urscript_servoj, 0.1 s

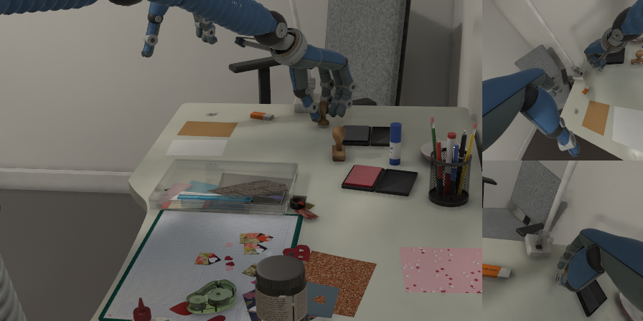R joints 89 -15 -19 30 17 -14 2, 1018 -103 795, 16 -1 -99, 98 9 15, 16, tips 27 53 198, 37 95 199, 7 96 200, -22 96 194. L joints 137 -4 11 102 78 11 -72, 761 150 973, 0 0 -100, -100 0 0, 154, tips 26 17 196, 37 -167 199, 7 -168 200, -22 -169 194. Torso joints 280. Camera -227 -1596 1520, 51 76 -41, 82 -57 -5
servoj([1.5502, -0.2657, -0.3259, 0.5257, 0.3052, -0.2440, 0.0400]) # right
rq_move(228) # right
set_thumb([0.027, 0.053, 0.198]) # right
set_index([0.037, 0.095, 0.199]) # right
set_middle([0.007, 0.096, 0.200]) # right
set_ring([-0.022, 0.096, 0.194]) # right
servoj([2.3835, -0.0699, 0.1936, 1.7721, 1.3564, 0.1840, -1.2543]) # left
rq_move(0) # left
set_thumb([0.026, 0.017, 0.196]) # left
set_index([0.037, -0.167, 0.199]) # left
set_middle([0.007, -0.168, 0.200]) # left
set_ring([-0.022, -0.169, 0.194]) # left
set_torso([0.280])

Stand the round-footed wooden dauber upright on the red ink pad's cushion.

servoj([1.5575, -0.2646, -0.3172, 0.5403, 0.3058, -0.2362, 0.0317]) # right
rq_move(236) # right
set_thumb([0.027, 0.057, 0.198]) # right
set_index([0.037, 0.092, 0.199]) # right
set_middle([0.007, 0.092, 0.200]) # right
set_ring([-0.022, 0.091, 0.194]) # right
servoj([2.3835, -0.0703, 0.1932, 1.7718, 1.3574, 0.1836, -1.2550]) # left
